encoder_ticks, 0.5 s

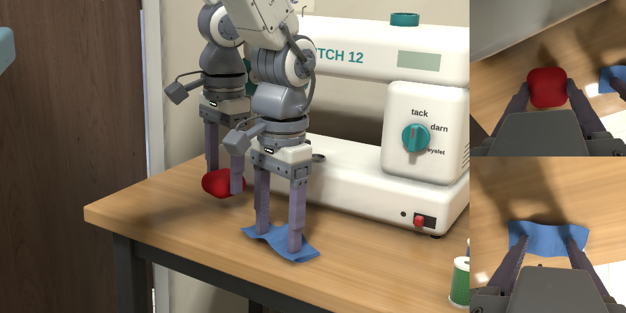R joints -33 67 78 0 35 6, 713 91 775, 0 0 -100, 45 -89 0, 57. L joints 7 51 115 0 14 20, 662 232 804, 1 0 -100, 45 -90 0, 52. Torso joints 744. Camera 515 -621 1148, 18 93 -33, 98 -19 1
1678,2816,2930,2045,2446,2118,57,2127,2632,3353,2045,2204,2273,52,744

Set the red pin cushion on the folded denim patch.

1678,2814,2943,2046,2432,2117,36,2127,2632,3353,2045,2204,2273,51,744
